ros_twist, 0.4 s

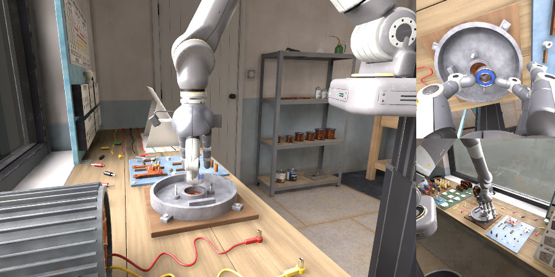R 508 222 59, 0 -1 -100, 23 -97 1, 38, tips 0 -32 159, 30 95 176, 0 29 160, -30 99 175. Base. Camera 339 792 286, 23 -95 -22, -97 -23 0

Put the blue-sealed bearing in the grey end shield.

twist: {linear: {x: -0.005, y: 0.032, z: -0.018}, angular: {x: 0.00, y: 0.00, z: 0.00}}
gripper: {position: 0.023}
thumb: {thumb_x: 0.000, thumb_y: 0.000, thumb_z: 0.000}
index: {index_x: 0.000, index_y: 0.000, index_z: 0.000}
middle: {middle_x: 0.000, middle_y: 0.000, middle_z: 0.000}
ring: {ring_x: 0.000, ring_y: -0.016, ring_z: 0.008}
cmd_vel: {linear: {x: 0.000, y: 0.000}, angular: {z: 0.000}}
